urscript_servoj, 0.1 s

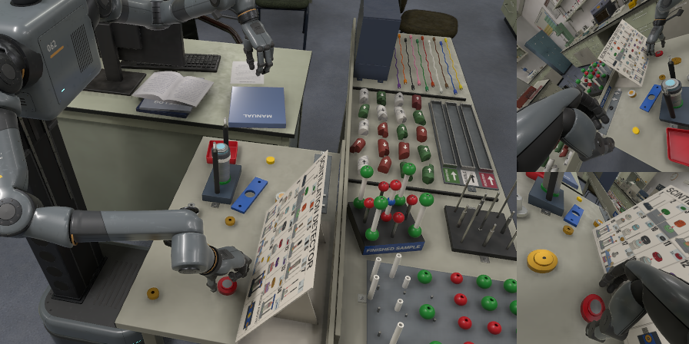R joints 21 47 -28 82 75 -54 -42, 586 -292 39, 0 0 -100, 62 79 0, 63, tips 17 7 124, 27 87 125, 6 86 125, -13 40 66. L joints 17 61 -3 118 76 -78 -6, 546 292 309, 0 0 -100, -76 65 0, 24, tips 17 -26 123, 25 -67 124, 6 -67 125, -13 -40 67. Torso joints 754. Base. Camera 769 -923 958, -13 74 -66, 98 18 2
servoj([0.3616, 0.8146, -0.4869, 1.4351, 1.3100, -0.9424, -0.7398]) # right
rq_move(86) # right
set_thumb([0.017, 0.007, 0.124]) # right
set_index([0.027, 0.087, 0.125]) # right
set_middle([0.006, 0.086, 0.125]) # right
set_ring([-0.013, 0.040, 0.066]) # right
servoj([0.2887, 1.0699, -0.0464, 2.0545, 1.3201, -1.3588, -0.1125]) # left
rq_move(191) # left
set_thumb([0.017, -0.026, 0.123]) # left
set_index([0.025, -0.067, 0.124]) # left
set_middle([0.006, -0.067, 0.125]) # left
set_ring([-0.013, -0.040, 0.067]) # left
set_torso([0.754])
set_base([0.000, 0.000, 0.0000])

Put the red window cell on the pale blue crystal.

servoj([0.3631, 0.8079, -0.4910, 1.4236, 1.3072, -0.9363, -0.7458]) # right
rq_move(87) # right
set_index([0.028, 0.087, 0.125]) # right
set_middle([0.006, 0.087, 0.125]) # right
set_ring([-0.013, 0.040, 0.067]) # right
servoj([0.2898, 1.0695, -0.0473, 2.0535, 1.3201, -1.3590, -0.1126]) # left
set_base([0.000, 0.000, -0.0004])
